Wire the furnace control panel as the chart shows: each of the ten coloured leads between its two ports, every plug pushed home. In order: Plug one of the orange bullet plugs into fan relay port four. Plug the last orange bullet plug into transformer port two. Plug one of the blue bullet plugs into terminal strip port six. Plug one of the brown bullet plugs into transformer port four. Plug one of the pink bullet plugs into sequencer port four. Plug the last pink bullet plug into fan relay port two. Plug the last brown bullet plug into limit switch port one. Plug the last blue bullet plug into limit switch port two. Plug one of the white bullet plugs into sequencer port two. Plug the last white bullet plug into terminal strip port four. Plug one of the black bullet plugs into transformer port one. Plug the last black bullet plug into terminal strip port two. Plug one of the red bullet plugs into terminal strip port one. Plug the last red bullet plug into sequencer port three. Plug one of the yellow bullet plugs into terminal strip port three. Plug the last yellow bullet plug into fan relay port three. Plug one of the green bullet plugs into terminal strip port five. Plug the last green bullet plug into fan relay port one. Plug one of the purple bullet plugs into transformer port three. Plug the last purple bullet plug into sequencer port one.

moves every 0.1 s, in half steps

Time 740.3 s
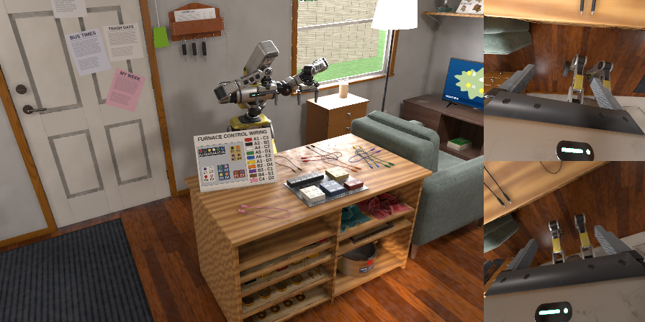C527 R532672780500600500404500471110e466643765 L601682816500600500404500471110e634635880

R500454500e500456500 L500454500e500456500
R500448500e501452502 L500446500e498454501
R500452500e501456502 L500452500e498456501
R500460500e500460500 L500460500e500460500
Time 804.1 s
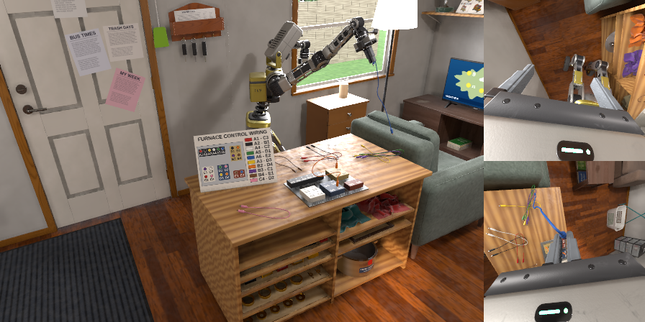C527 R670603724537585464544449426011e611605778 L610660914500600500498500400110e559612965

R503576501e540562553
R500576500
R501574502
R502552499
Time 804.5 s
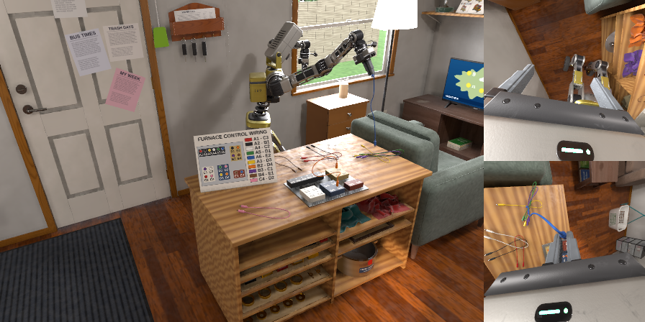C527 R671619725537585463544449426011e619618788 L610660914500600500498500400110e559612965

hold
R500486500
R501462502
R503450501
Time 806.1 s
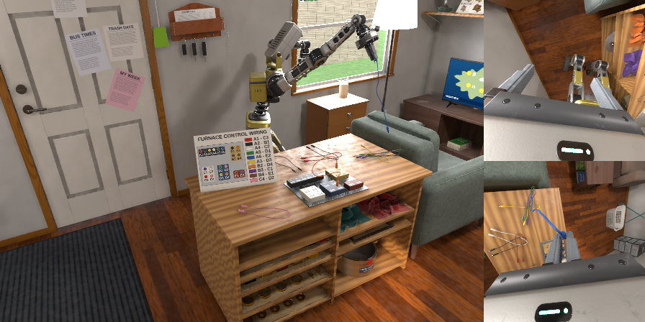C527 R672597724537585463544449426011e606600771 L610660914500600500498500400110e559612965

hold
hold
hold
hold
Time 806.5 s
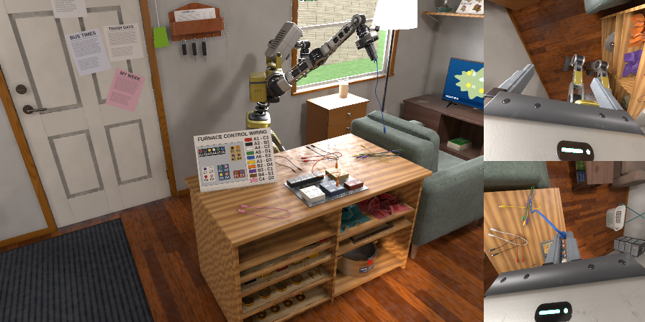C527 R672597724537585463544449426011e606600771 L610660914500600500498500400110e559612965

hold
hold
hold
hold
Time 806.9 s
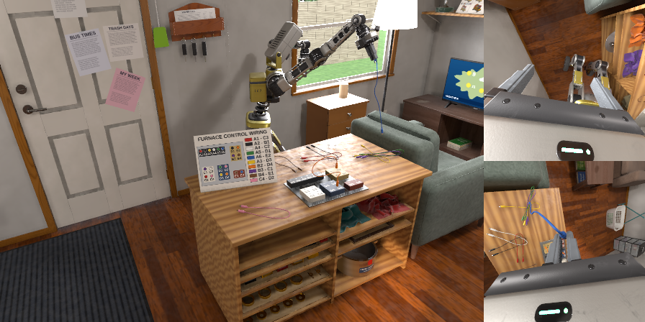C527 R672597724537585463544449426011e606600771 L610660914500600500498500400110e559612965

hold
hold
hold
hold
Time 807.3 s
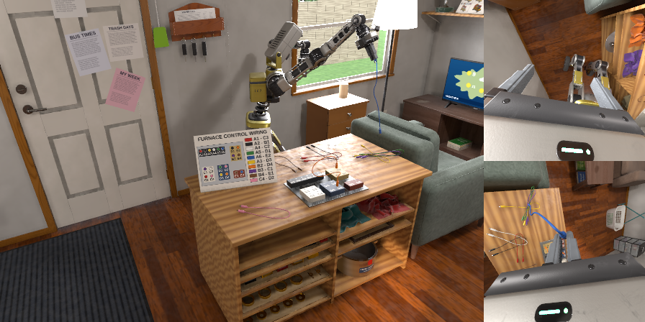C527 R672597724537585463544449426011e606600771 L610660914500600500498500400110e559612965

hold
hold
hold
hold
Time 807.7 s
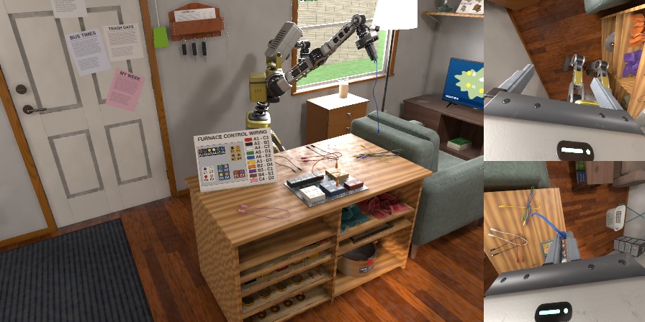C527 R672597724537585463544449426011e606600771 L610660914500600500498500400110e559612965

hold
hold
hold
hold
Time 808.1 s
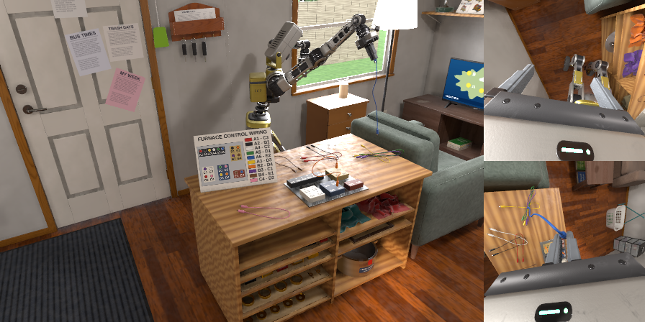C527 R672597724537585463544449426011e606600771 L610660914500600500498500400110e559612965

hold
hold
hold
hold
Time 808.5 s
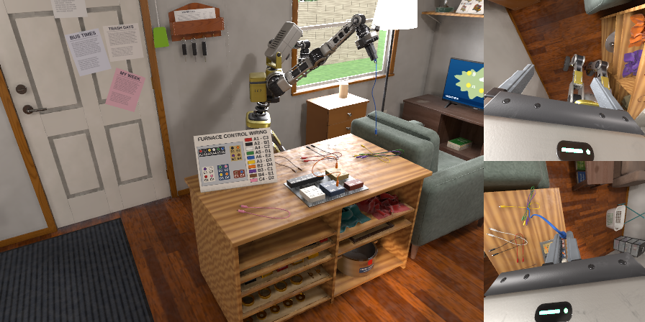C527 R672597724537585463544449426011e606600771 L610660914500600500498500400110e559612965

hold
hold
hold
hold
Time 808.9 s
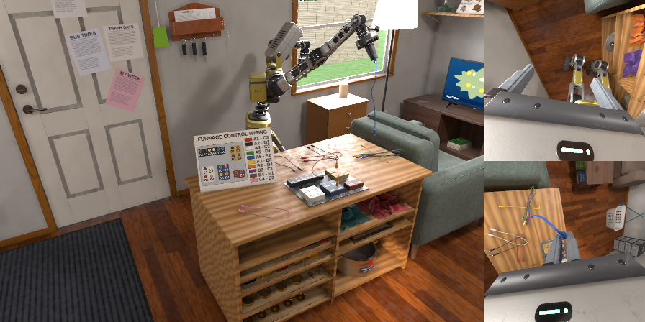C527 R672597724537585463544449426011e606600771 L610660914500600500498500400110e559612965

hold
hold
hold
hold
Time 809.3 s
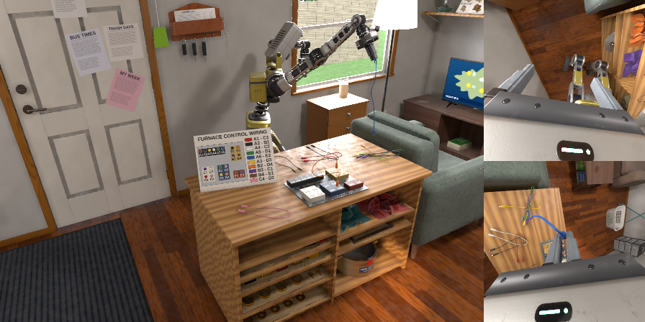C527 R672597724537585463544449426011e606600771 L610660914500600500498500400110e559612965

hold
hold
hold
hold
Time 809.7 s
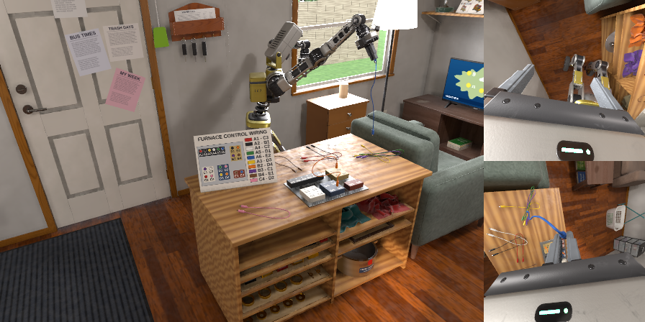C527 R672597724537585463544449426011e606600771 L610660914500600500498500400110e559612965

hold
hold
hold
hold
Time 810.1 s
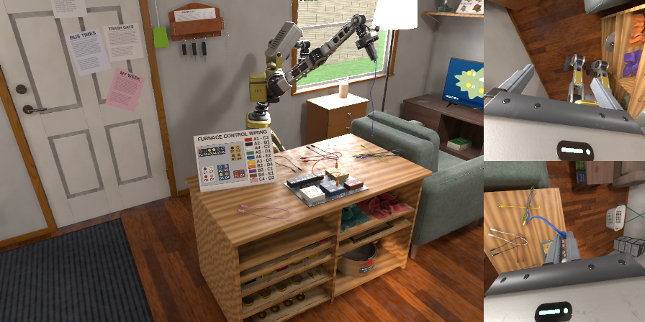C527 R672597724537585463544449426011e606600771 L610660914500600500498500400110e559612965

hold
hold
hold
hold
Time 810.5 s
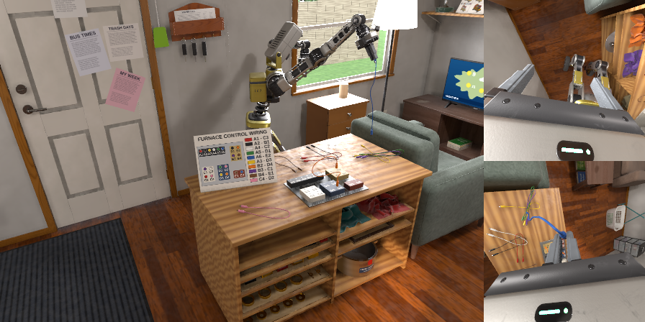C527 R672597724537585463544449426011e606600771 L610660914500600500498500400110e559612965

hold
hold
hold
hold
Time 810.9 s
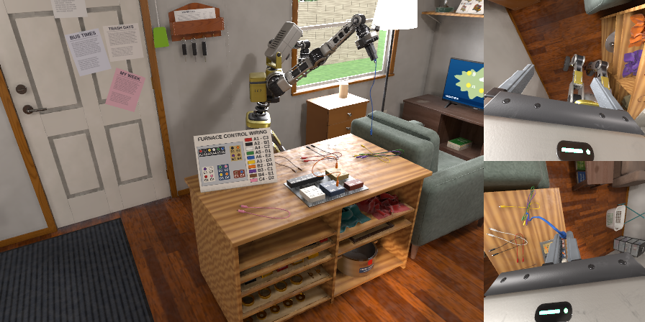C527 R672597724537585463544449426011e606600771 L610660914500600500498500400110e559612965

hold
hold
hold
hold
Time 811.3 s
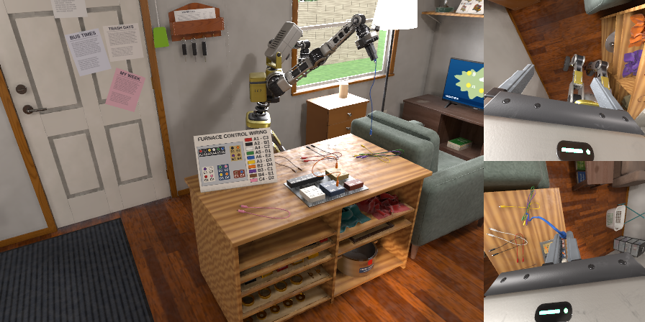C527 R672597724537585463544449426011e606600771 L610660914500600500498500400110e559612965

hold
hold
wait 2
R494520466504506495500
R486540432506512491500
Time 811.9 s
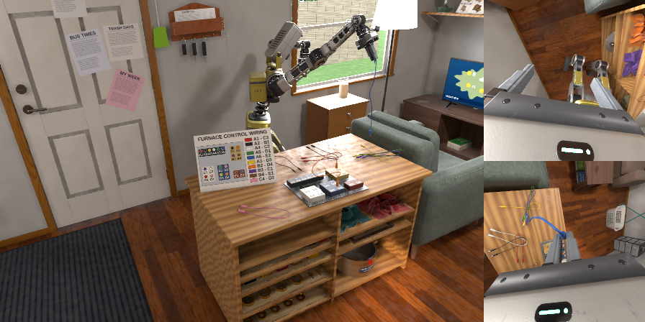C527 R671598722538585464542449425011e607601771 L610660914500600500498500400110e559612965

R474554424508514490500
R457558435509514489500e535544520
R449564448509514489500
R447570456511514491500
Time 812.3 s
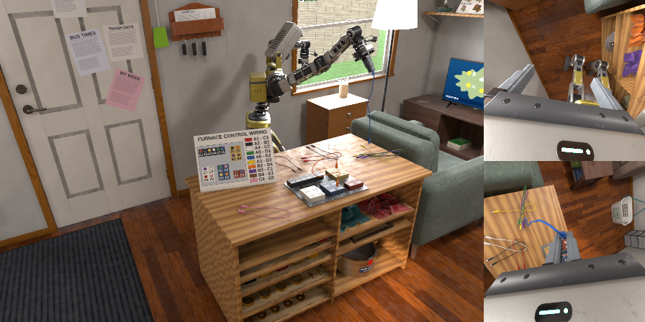C527 R663611707541584466530452418011e614611775 L610660914500600500498500400110e559612965

R451578465512514490500
R455584475514514488500
R457588483514514488500
R461590488514514488500e518546519
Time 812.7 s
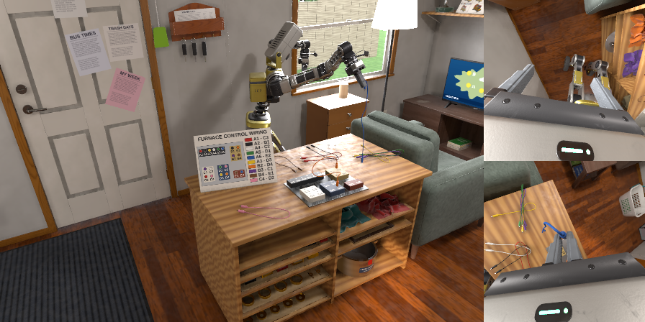C527 R653629701546584469517458411010e620622778 L610660914500600500498500400110e559612965

R458590492512514490500e515542519
R455586489513516491500e511536509
R451582484513516491500
R448578479513516491500
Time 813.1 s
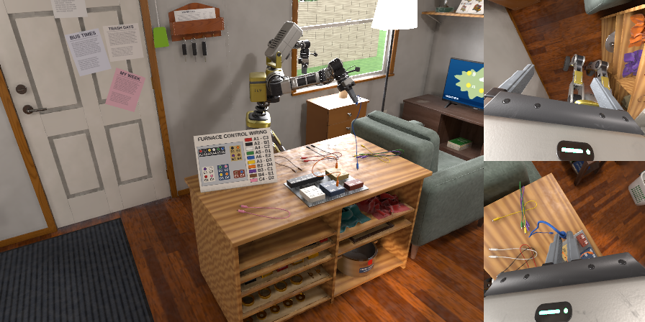C527 R644648699549583472504466406010e622630780 L610660914500600500498500400110e559611965

R444572477512518492500
R443568475510518493500
R442564474510518493500
R442562471510518493500
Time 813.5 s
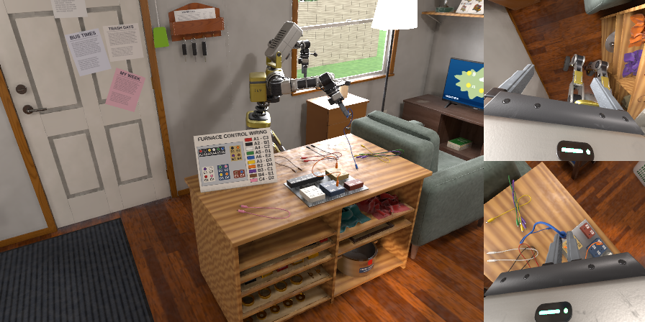C527 R632663693550582472489474404011e623636776 L610660914500600500498500400110e559612965

R441560469510520493500
R441560469510520493500e493514464
R441560469510520493500e490510459
R441560469508520494500e489516457
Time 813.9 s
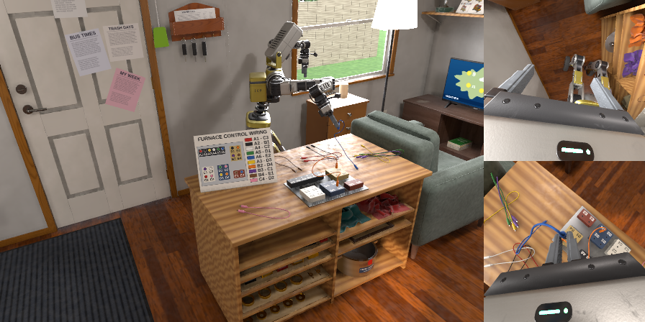C527 R619676686550582471474483405011e621640767 L610660914500600500498500400110e559612965

R442560471508520494500e488518460
R442562471508522494500
R442562471510522493500
R442564471510522493500
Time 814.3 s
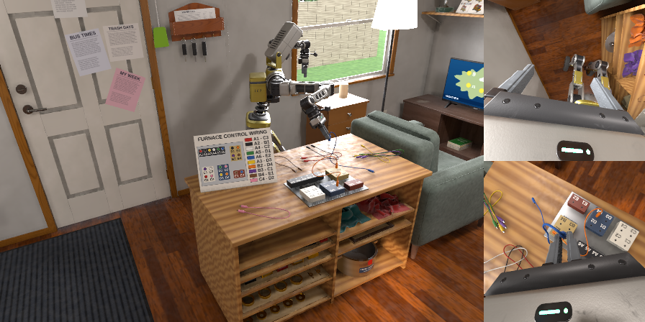C527 R608688681549581469461489409011e618644758 L610660914500600500498500400110e559612965

R446570476508522494500
R452576479508522494500
R463582484507520496500e483524471
R472586490505516497500
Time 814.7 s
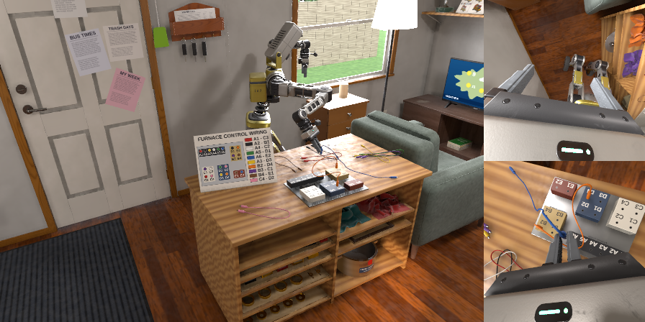C527 R596706675548581467445498417011e614649749 L610660914500600500498500400110e558612965

R484584494503510498500
R492578498
R496564501
R498546501
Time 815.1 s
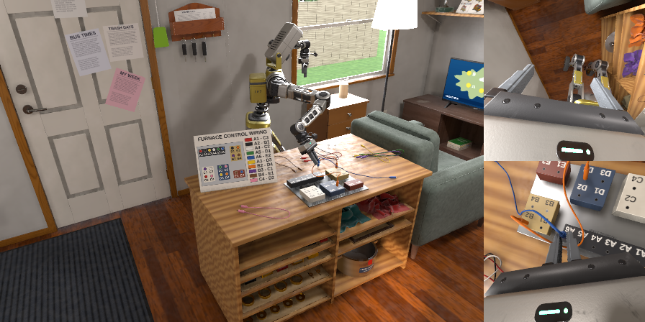C527 R594723674547581466441500419011e611657747 L610660914500600500498500400110e558612964

R500530500
R502520499
R500510500
hold
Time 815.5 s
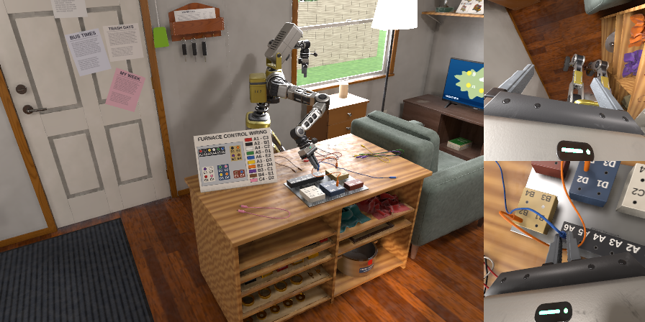C527 R594728674547581466441500419011e611660746 L610660914500600500498500400110e558612964

hold
R498504501
R498510501
R500512500
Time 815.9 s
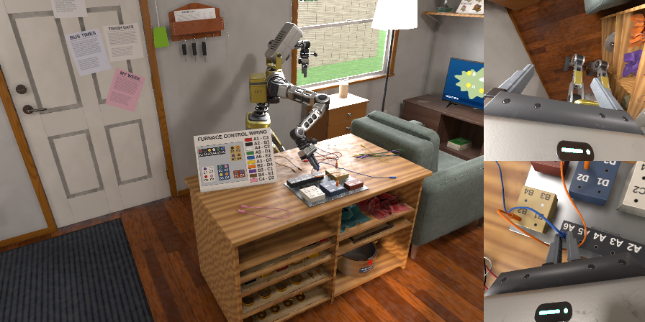C527 R594729674547581466441500419011e610660746 L610660914500600500498500400110e558612964

R500514500
R500518500
R497522499
R497526499
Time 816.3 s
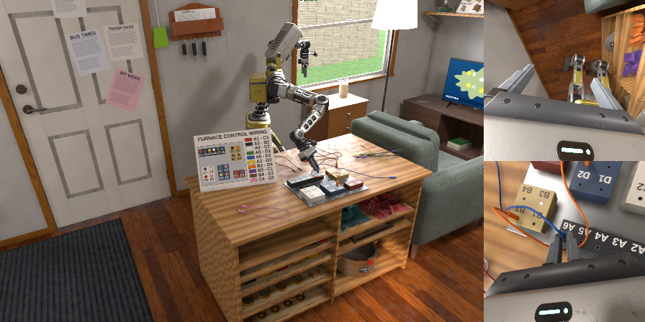C527 R594732674548580465441500419011e610662746 L610660915500600500498500400110e558612964

R497532499
R498526501
R500524500
R500516500
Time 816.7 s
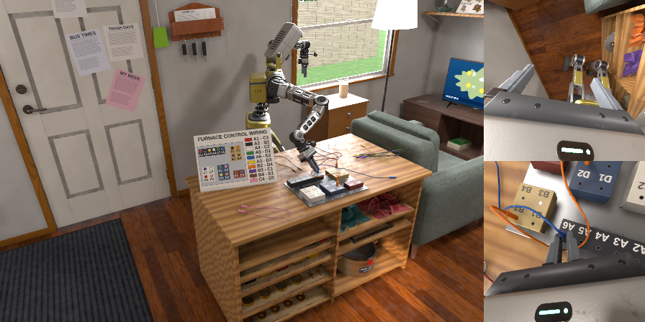C527 R594732674549580465441500419010e609663746 L610660915500600500498500400110e558612964

R500510500
R498508501
hold
hold
R500502500500500500500
